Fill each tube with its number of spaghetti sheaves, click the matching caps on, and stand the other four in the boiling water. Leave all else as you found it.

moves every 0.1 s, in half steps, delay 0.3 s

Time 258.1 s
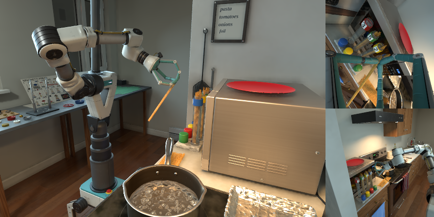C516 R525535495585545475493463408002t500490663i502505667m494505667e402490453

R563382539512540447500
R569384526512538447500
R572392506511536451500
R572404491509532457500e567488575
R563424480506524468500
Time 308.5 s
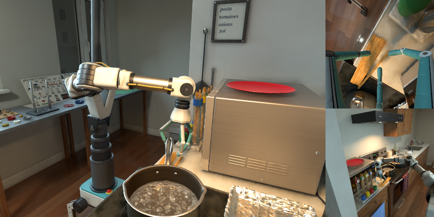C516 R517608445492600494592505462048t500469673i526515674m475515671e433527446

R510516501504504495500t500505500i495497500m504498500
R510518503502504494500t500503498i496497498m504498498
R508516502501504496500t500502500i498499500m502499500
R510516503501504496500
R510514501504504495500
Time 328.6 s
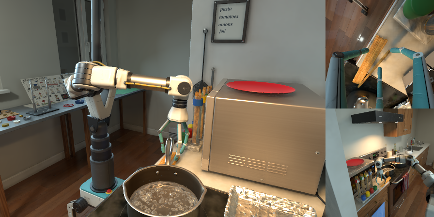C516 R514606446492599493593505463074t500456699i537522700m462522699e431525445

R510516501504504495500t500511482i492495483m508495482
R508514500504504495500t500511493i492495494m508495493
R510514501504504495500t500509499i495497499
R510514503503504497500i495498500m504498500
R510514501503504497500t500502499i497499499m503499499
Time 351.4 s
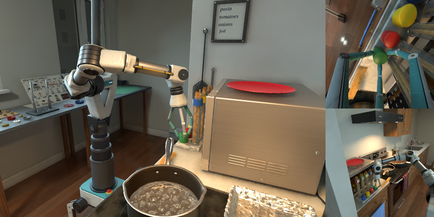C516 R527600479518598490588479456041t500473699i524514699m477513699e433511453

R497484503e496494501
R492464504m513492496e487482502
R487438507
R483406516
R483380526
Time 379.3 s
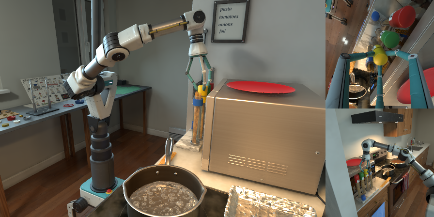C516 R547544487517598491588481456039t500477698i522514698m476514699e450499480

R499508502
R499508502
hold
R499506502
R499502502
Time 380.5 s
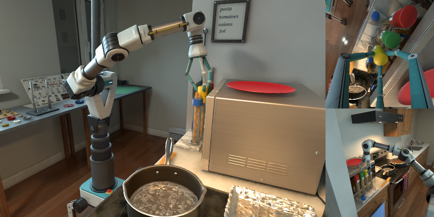C516 R547544487517598491588481456039t500477698i522514698m477515699e450499479

R500504500
Rt500524493i466481487m533478486
R499506502
R498506499
hold
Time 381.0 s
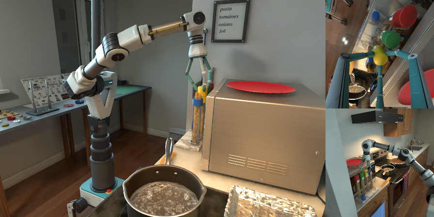C516 R547544487517598491588481456039t500477698i522514698m477515699e450499479

R498502499
hold
R496502501
R495500503
R497500503
hold
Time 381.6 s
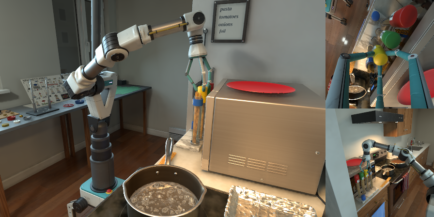C516 R547544486517598491588481456039t500477698i522514698m476514699e450499479

R498498506
hold
R498502506
R498504506
R500504508i467481486m535479485
R498504506
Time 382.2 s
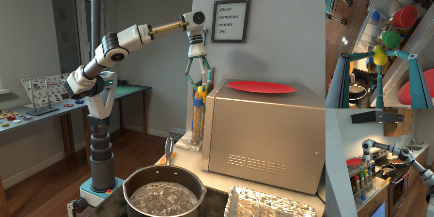C516 R547544487517598491588481456039t500477698i522514698m476514699e449499479

hold
R500502506
R504500508
R505502506
R503500505
R503498503
R503500503i468480487
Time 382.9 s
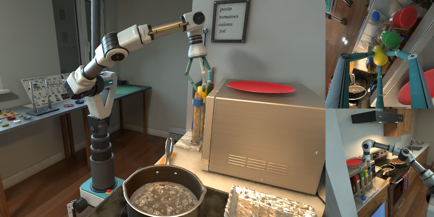C516 R547544487517598491588481456039t500477698i522515698m476514699e450499479

R504498501
R502498501
R500500500
R500504500
hold
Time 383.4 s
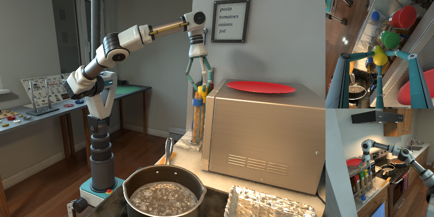C516 R547544487517598491588481456039t500476698i522514698m476514699e451499480

R502504501
R502506501
R503504499
R501502496
R499502496
hold
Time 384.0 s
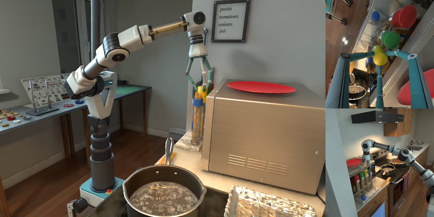C516 R547544487517598491588481456039t500476699i522514698m476514698e451500480

R499500496
R499500497498500499500
R500502500
R499504502
hold
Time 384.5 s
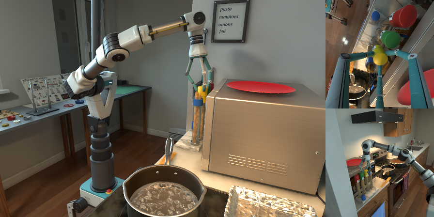C516 R547544486517598491588481456039t500476699i522513698m477514698e450500479

R498506499
hold
R495502496
hold
R494500498
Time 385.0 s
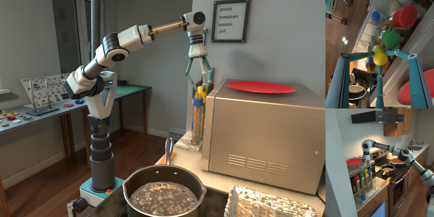C516 R547544486517598491588481456039t500476699i522513698m477514698e450499479

R496498501
R497500501
R499502502
R499504502i466482486m533478485
R497506501
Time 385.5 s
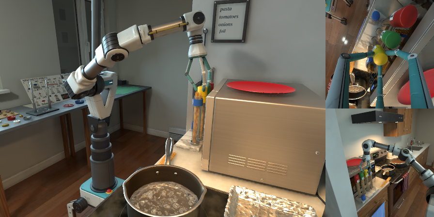C516 R547544486517598491588481456039t500476699i523513699m477514698e449499478

hold
R496506499
R496504501
R495502503
R493502502
R494500505
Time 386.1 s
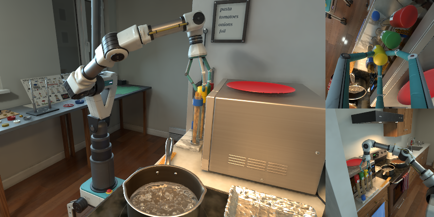C516 R547544487518598491588480456039t500477698i522514698m477514698e449499478

R497500501
hold
R499504502
hold
R497506501
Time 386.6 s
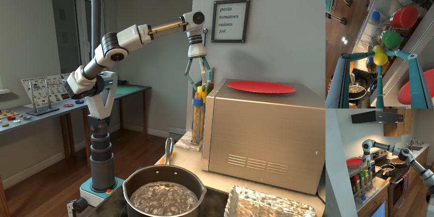C516 R547544487517598491588480456038t500477698i522514698m477514698e449499478

R497506503
R498504506
R498502506
R500502506t499523493
R500500508
R501500509
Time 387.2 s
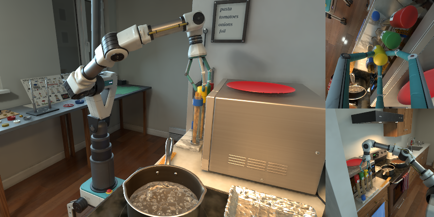C516 R547544487518598491588480456038t500477698i522514698m476514698e449499478

hold
R504498508
hold
hold
R503496505t499524492i469480486
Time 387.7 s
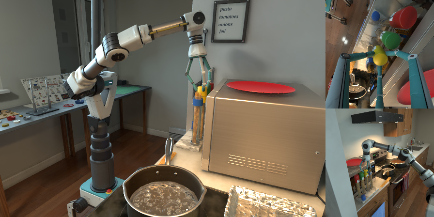C516 R547544487517598490588480456039t500477699i522514698m476514698e450499479

R505498506
R503502505
R503504505
R500506506
R500506506t499525493i469482487m535481485
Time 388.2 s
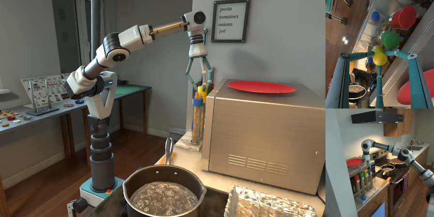C516 R547544487517598490588481456039t500475699i521513698m476513698e451499480

R500508506
R501508504
R501508504
R501506504t499524493i470480487
hold
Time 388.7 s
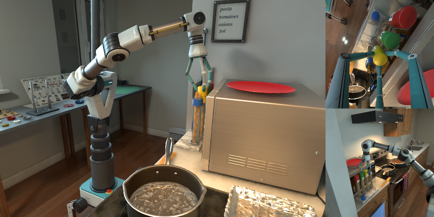C516 R547545487517598490588480456038t500476699i521514698m476513698e451499480

hold
R499506504497500501500
R499508504
R501510504
R501512503497500501500
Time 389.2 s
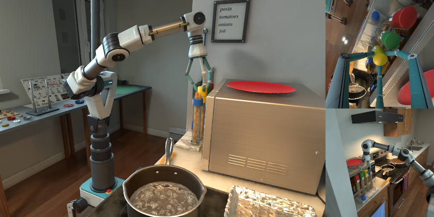C516 R547545487517598490588480456038t500476699i522513698m476514698e451499480

R501514503497500501500
R499516502
R501518503497500501500
R501518503
R501520503499500502500
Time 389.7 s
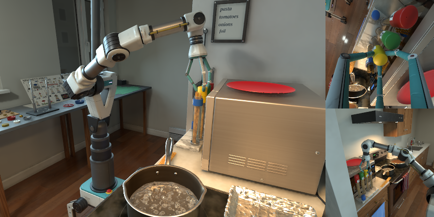C516 R547545487517598488588480456039t500476698i522514698m476514698e451499480

R502522501
R502524501501500504500t500525491i469480487m533480487
R502524501503500505500
hold
R503524499
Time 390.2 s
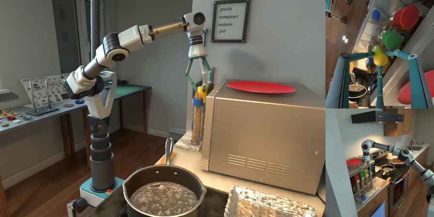C516 R547545487516598489588480456038t500478698i522515698m476515698e451500480

R502526501501500503500
R502524501500500500500
hold
R502524501496500499500
R502500501500500500500
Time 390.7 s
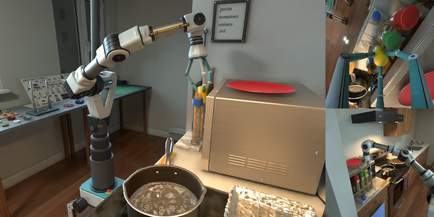C516 R547546487516598490588481456038t500479697i522516698m476516698e451500480

hold
hold
hold
hold
R501498503t500522493i471482489m530482489
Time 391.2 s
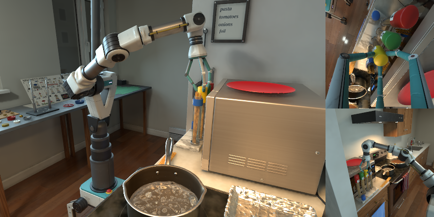C516 R547545487517598490588481456038t500478697i522515698m476515698e451500479

R499490504t500510497i487492496m514492496
R498474506t500499500i500500501m500500501
R493458508i501501500m499501500
R474448523t500500499i501501500m499501500
R455456543t500499499i502501499m499501499
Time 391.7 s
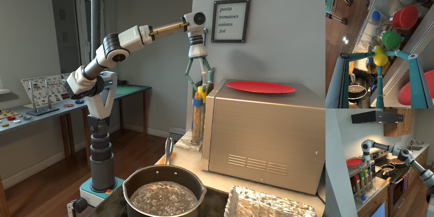C516 R547545487516598490588481456041t500476697i523515699m475515699e451500480

R440492565t500495501i504502500m497501500
R438530579t500493502i504501500
R454576588t500494502i503500501m498500501e471500466
R475608588501500498500t500496502i502500501
R500632582i502500501
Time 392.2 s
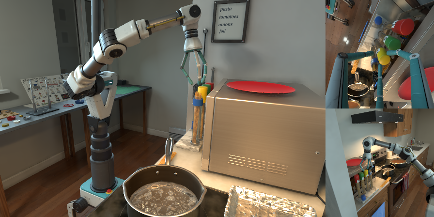C516 R539539495517598489588480456049t500471698i527517698m472517699e445495478

R519644575t500499500
R533648569t500499500
R540646565e557560513
R545638558503498499500e557558520
R545626550
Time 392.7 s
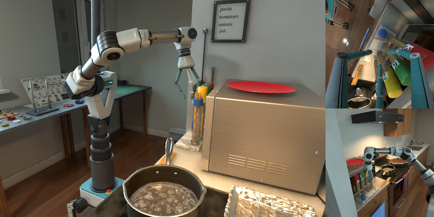C516 R539565511518598489587480456054t500467699i529517700m471517699e448500475

R539604535
R530576524501500498500
R517544512
hold
hold
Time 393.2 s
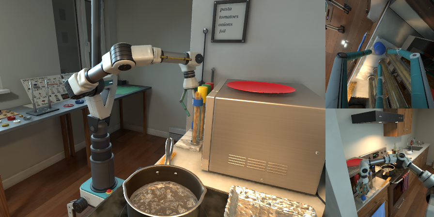C516 R547590520518598490588480456055t500466700i529517700m471517699e458511480

hold
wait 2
R498506506
R498514506
R498526506
R499532504
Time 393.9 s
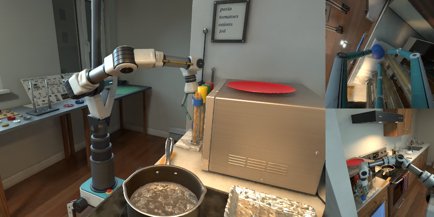C516 R548592520518598490587479456055t500466700i529517700m471517699e459512480

R499534502
R497530501
R497520501
hold
R499502504
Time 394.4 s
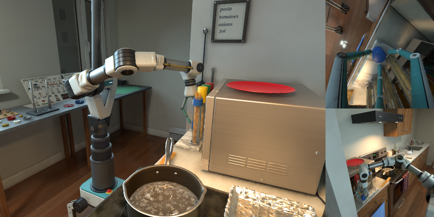C516 R548599521518598490587479456055t500466700i529517700m471517699e460515480

hold
hold
Rt500505500i495497500m504497500
hold
Rt500505500i495497500m504497500
Rt500505500i495497500m504498500
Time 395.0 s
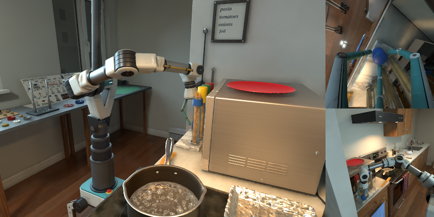C516 R548600521518598490587479456052t500467700i528516700m472516699e461515479

Rt500505500i495497500m504498500
Rt500501499i498499499m502499499
Rt500505498i493495497m507496497
Rt500510497i487492496m513493496
Rt500512497i485491495m514492496
hold
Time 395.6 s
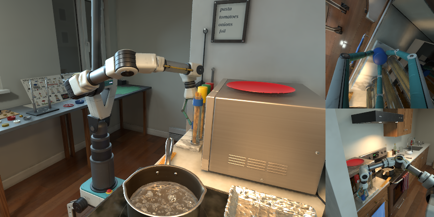C516 R548600521518598490587479456042t500472699i524514700m476514699e461515479

R497492503i486492496
R495482503
R488460498
R478432491e473466487
R463402478e457450478
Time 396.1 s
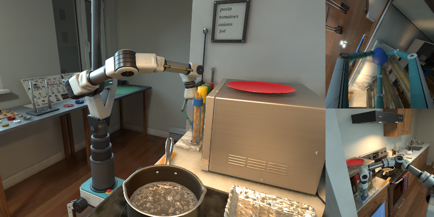C516 R548600521518598490587479456040t500473699i523513699m477513699e460515479

R451378462
R445366449
R445360435
R449358428
R454358421e436458470
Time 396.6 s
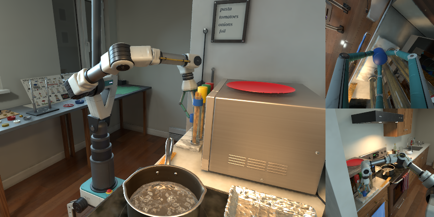C516 R542584516519598490587479456040t500473699i523513699m477513699e452505475

R461362417e444462478
R469364411e452466487
R482372404e468476494
R497382396e484484503
R514406395e505494512
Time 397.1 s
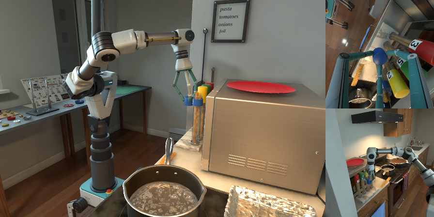C516 R533555500519598491587479456040t500473699i523513699m477513699e439496469

R533436399
R543468415
R547494437
R535506463
R519506485
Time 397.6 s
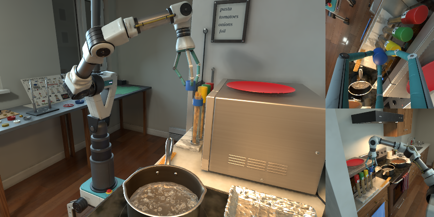C516 R534536479518598491588480456040t500473699i523513699m477513699e439495471

hold
hold
hold
hold
R499500504
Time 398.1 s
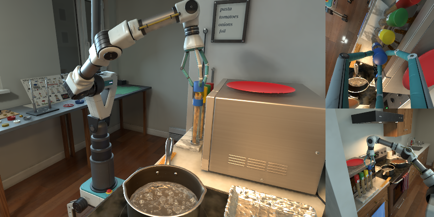C516 R540536472518598491588480456040t500473699i523513699m477513699e444497473

R500504506502500501500
R500508506501500503500
R500510506
R500512506
R498510506
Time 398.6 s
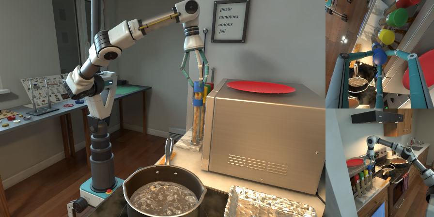C516 R540537472518598491588480456040t500473699i523513699m477513699e444498473

R496510505
R497512503
R499512504
R499512504
R499510504
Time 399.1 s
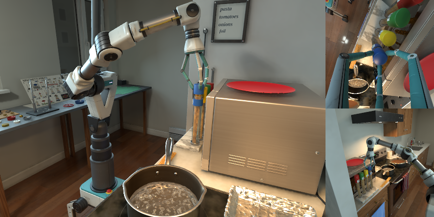C516 R540540473517598491588481456040t500473699i523513699m477513699e444498472

R499510504
R499510504i486491496m513491497
R499512504
R499516502
R499498502
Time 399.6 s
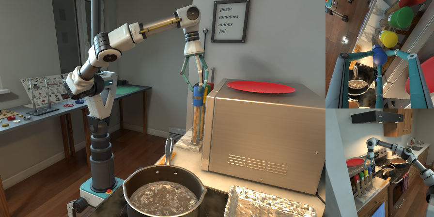C516 R541542473517598491588480456040t500474699i523513699m477513699e443499471

hold
hold
hold
hold
hold
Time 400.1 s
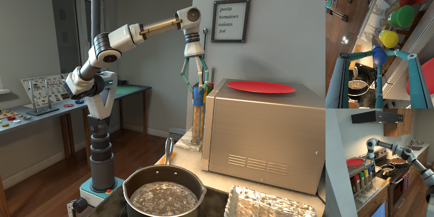C516 R541542473517598491588481456040t500473699i523513699m477513699e443499471

Rt500513497i483488494m517490494
R497500503t500522494i472482489m528484489
R497504503t500527491i467479485m534481485
R497506503i466479485
R499508504m533481486
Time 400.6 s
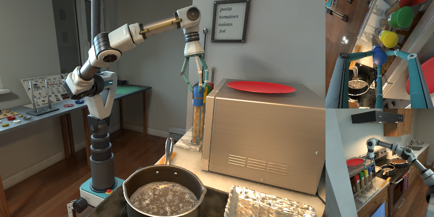C516 R541542473517598491588481456039t500474699i522513699m478512699e443499471

R499508504t500526492i466478485
R499508504
R499508504
R499508504
R499508504
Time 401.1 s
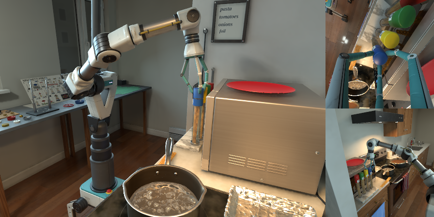C516 R540544473517598491588481456038t500474698i522513699m478512699e443500470

hold
hold
hold
R501504504
R500502506
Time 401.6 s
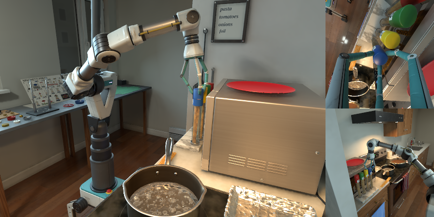C516 R540545473518598491588480456038t500475698i522514699m478513699e443500469

hold
R501500503
hold
R503500505
R499498504
R497500501
R497502501i467477484m534482486
R499504502
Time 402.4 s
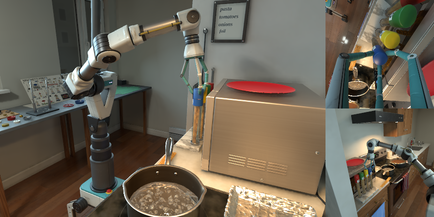C516 R540545473517598491588481456038t500475698i522513699m478512699e443500470

R499504502
R499504502
R497506501
R497504501
R497502503
R499502502
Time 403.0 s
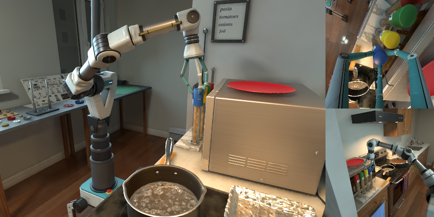C516 R540545473517598491588481456038t500475698i523513699m479513699e443500469

Rt500525493i466477485m532480486
R499504502
R499506502
hold
hold
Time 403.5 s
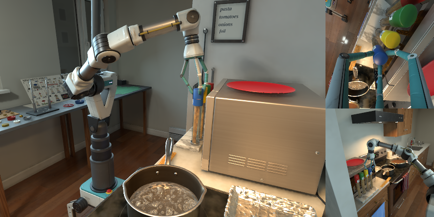C516 R540545472517598491588481456038t500475698i523513699m479513699e443500469

R498504506
R498504508
R498502508
R500500506
R502500507
R501500509
R501498509
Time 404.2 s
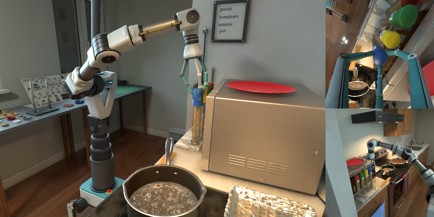C516 R540545473517598491588480456038t500475698i523513699m478513699e443500469

R501500509
R504498508
R505498506
R503500505
R500502508
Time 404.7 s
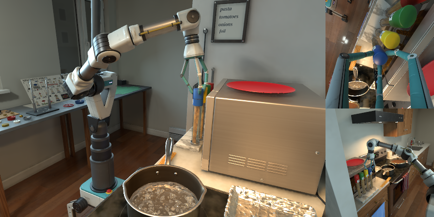C516 R540545473517598491588481456038t500474698i522513699m478513699e443500470

R498504508
R498504508
R498506506
hold
R501504504
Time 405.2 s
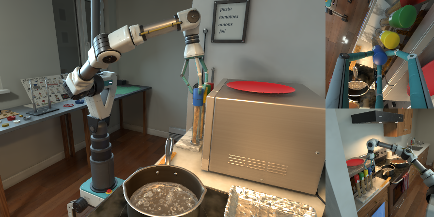C516 R540545473517598491588481456038t500474698i522513699m478512699e443500470

R503502505
Rm534482486
R501504504
R501506504
hold
